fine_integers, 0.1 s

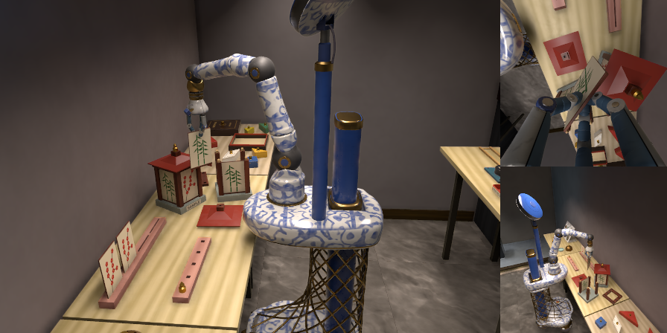R 437 -170 377, 0 2 -100, 74 -67 -1, 0, tips 0 -9 146, 5 5 146, -5 5 145. Base. Camera 6 1474 920, 12 -91 -39, -99 -12 -3
43728,-16994,37656,-28578,-12645,-147,0,0,-926,14567,476,452,14565,-503,452,14527,0,0,0

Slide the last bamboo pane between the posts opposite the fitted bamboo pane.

42101,-22331,38235,-29279,-11015,-29,3961,0,1968,12518,-2789,-1586,11283,2762,-1559,11186,20,-19,0
